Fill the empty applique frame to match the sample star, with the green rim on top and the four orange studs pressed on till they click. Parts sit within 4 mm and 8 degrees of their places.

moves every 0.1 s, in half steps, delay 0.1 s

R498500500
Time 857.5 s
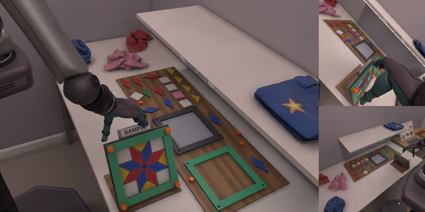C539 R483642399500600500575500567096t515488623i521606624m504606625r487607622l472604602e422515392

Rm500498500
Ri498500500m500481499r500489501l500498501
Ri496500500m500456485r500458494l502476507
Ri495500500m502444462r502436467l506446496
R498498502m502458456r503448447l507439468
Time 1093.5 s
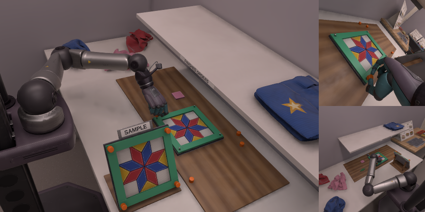C539 R512698478497600498574501432005t519532607i520560608m507545563r490543556l478542551e407659520

R498508498
hold
R500502498
hold
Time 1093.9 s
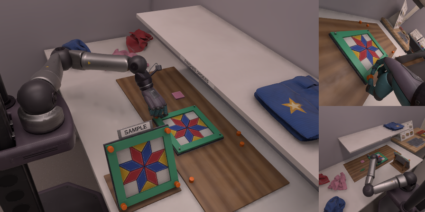C539 R511699478497600498574501432005t519532607i520560608m507545563r490543556l478542551e407660520

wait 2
R500500498
R500504498
R500512498
R500520498
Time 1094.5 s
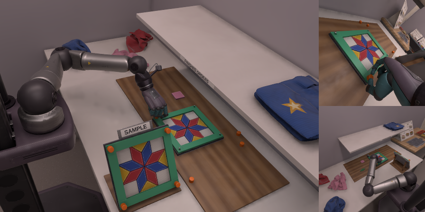C539 R512700478497600498574501432005t519532607i520560608m507545563r490543556l478542551e407660520

R497526496
R497532496
R499534496t500513494
R500530498e497520496
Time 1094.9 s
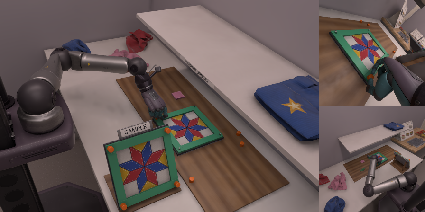C539 R511702478498600499574501432005t519532605i520561607m507545563r490543556l478542551e406661520

hold
hold
R499522496
R499518496
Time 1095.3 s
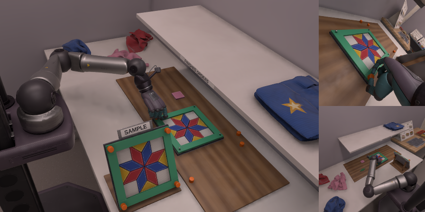C539 R511702478498600499574500432005t518533604i520561606m507545563r490543556l478542551e406662520

R499506496
R501496496
R501490496500500502500
R499488496t500510496i500490495
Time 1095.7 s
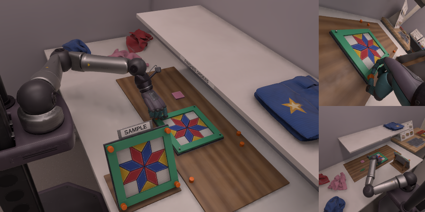C539 R511702478497600499574501432005t518533606i520560607m507545563r490543556l478542551e406661520

Rt500507497i499493497m500499501r500499501
Rt500504498i499496498m500499503r500499502l501499502
Rm500499504r500499504l501498503
hold
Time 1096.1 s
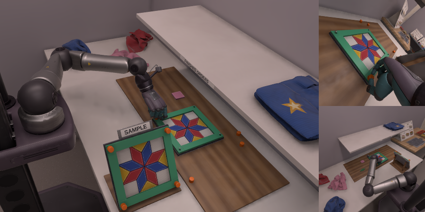C539 R512701478497600499574501432005t517532607i518560609m507544565r490542557l478541552e407660520

Rm500500503r500499503l500499503
Rt501503498i501495496
Rt501502499i501497498m500500501l500500501
Rt500500501i500499500m500500499r500501499l500500499
Rt500498501i500502500
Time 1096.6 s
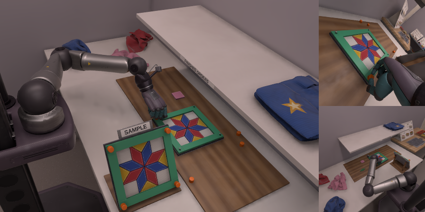C539 R511701478497600499574502432004t518533606i518561610m507544568r490541561l478540555e407660520

Rt499495501i499504499
Rt500495500i499507499m500500501r500499501l501500501
Rt500497499i500504499m500500504r500498503
Ri500502499m500500505r500498503l500500502
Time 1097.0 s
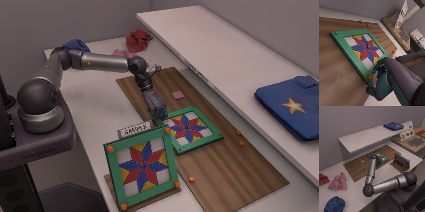C539 R511700478497600499574501432010t517529607i517564609m507544567r490542560l478540555e407660520

R500500498m500500505r500499503l500500502
R500498498
R500492498i500499500r500500502l500500502
R505484495t500501500m500500501r500500502l501499502
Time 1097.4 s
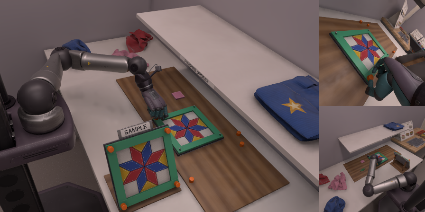C539 R511700478497600499574501432012t517528606i517566608m507544573r490540564l478540557e407660520

R515476491500498500500l500500502e517490503
R538474486502494500500e543488503
R569480475502490500500l500500501e573482502
R599488463502488498500e601478498
